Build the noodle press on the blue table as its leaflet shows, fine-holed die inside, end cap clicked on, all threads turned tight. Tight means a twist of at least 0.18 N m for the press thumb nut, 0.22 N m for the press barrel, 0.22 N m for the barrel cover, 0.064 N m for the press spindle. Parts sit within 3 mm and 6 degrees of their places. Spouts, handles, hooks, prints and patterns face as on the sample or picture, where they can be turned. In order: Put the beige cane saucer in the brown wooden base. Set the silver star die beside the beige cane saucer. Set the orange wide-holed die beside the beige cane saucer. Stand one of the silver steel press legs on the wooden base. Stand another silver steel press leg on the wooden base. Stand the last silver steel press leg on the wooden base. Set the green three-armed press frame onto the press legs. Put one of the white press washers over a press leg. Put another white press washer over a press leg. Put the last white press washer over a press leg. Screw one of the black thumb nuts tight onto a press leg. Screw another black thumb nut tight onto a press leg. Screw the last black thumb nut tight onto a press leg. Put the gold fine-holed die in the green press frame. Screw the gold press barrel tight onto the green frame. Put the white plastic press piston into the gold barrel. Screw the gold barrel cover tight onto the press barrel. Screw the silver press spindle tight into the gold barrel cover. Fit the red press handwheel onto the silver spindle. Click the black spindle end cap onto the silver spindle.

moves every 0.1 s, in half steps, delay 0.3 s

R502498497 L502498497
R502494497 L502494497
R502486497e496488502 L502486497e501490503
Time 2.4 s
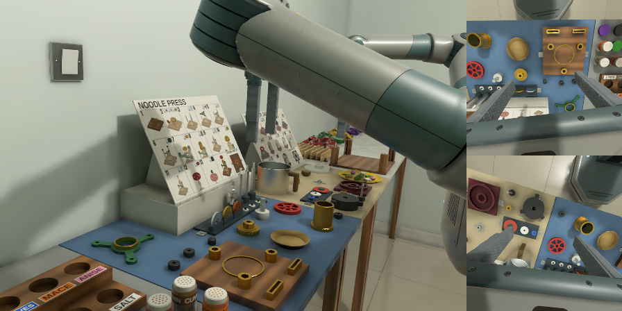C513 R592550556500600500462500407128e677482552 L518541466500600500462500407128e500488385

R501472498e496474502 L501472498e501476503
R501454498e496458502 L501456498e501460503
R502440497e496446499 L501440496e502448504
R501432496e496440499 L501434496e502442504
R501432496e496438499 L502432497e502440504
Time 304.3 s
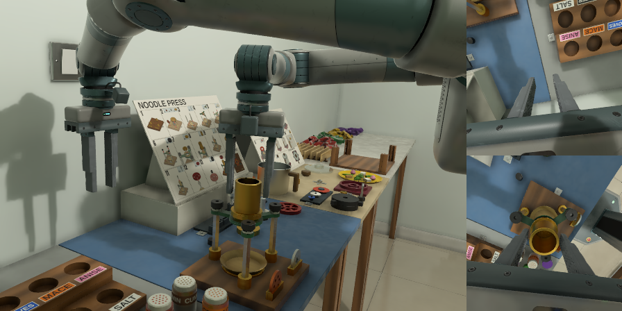C513 R511568444500600500599500489066e543501522 L432570447501600500443500418038e477478378

R504498501500352500500
R503498499500352500500
R503496499499352502500
R503498499500352500500
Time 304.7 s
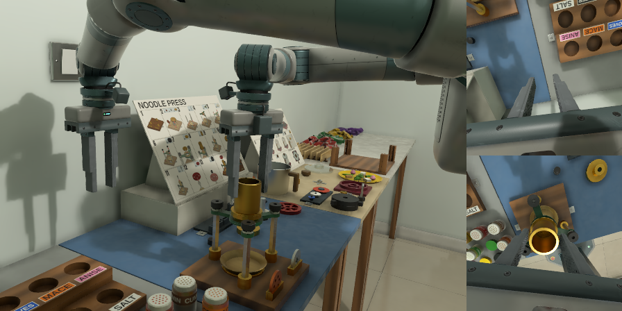C513 R511568444500600500578500563066e543499522 L433570447501600500443500418038e477478378

R504498501500352500500
R504498501500352500500
R503498502500352500500e501488503
R502498501499358502500
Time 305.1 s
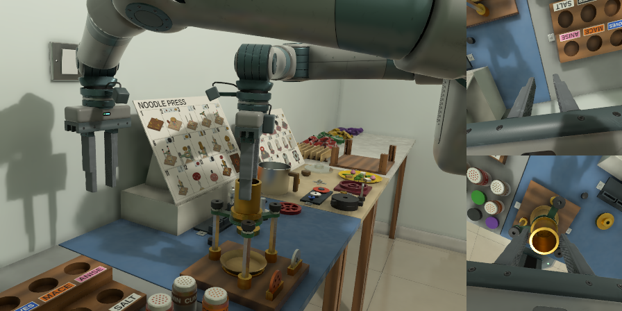C513 R511568444500600500510500599066e543497522 L433570447501600500443500418038e477478378

R502498501499394502500
hold
R504498501500474500500
R504498501500492500469
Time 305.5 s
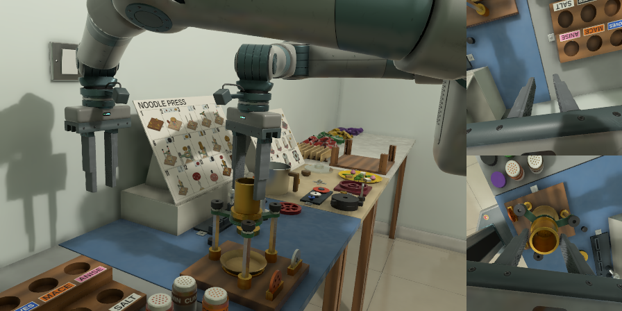C513 R511568444500600500438500579066e543495522 L432570447501600500443500418038e477478378

hold
hold
hold
R503498499500502500500
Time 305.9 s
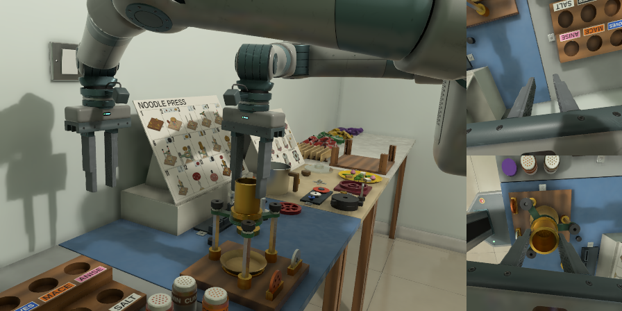C513 R511568444500600500425500566055e543495522 L433570447501600500443500418038e477478378

R503502499500516500500
R503504499500538500500
R503506499500576500500
R503506499500612500500
R503506499500638500500
R503506499500650500500
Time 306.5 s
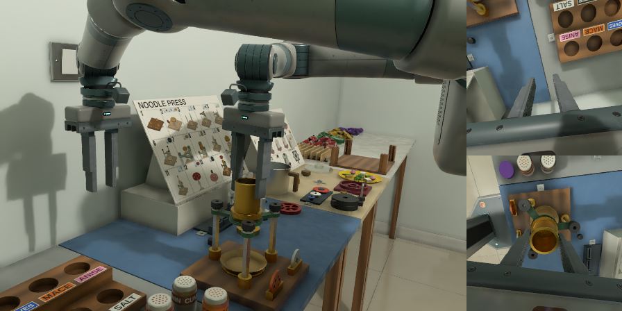C513 R511568444500600500429500570056e543495522 L433570447500600500443500418038e477478378

R502506501500654500500e502512501
R502506501500656500500
R502506501500658500500
R502506501500658500500
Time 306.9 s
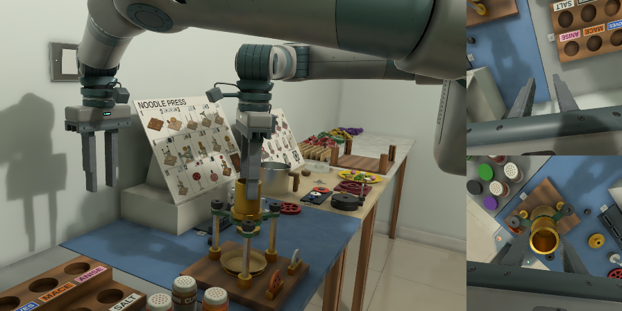C513 R511568443500600500494500600056e543497522 L433570447500600500443500418038e477478378

R503506502500658500500
R503506502500658500500
R503506502500658500500
R503506502500658500500e503520502
